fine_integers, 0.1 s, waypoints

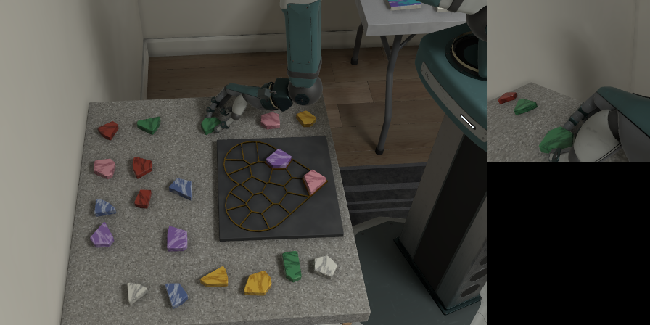R 504 -293 16, 77 9 -63, 12 -99 0, 19, tips 15 23 125, 15 69 126, 6 43 74. Base. Camera 830 651 1063, -25 -59 -77, -92 39 0
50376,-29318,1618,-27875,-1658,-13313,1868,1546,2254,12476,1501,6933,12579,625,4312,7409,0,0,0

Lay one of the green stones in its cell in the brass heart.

50362,-29325,1628,-27873,-1668,-13296,368,1549,2459,12455,1507,6670,12544,622,4316,7390,107,0,1
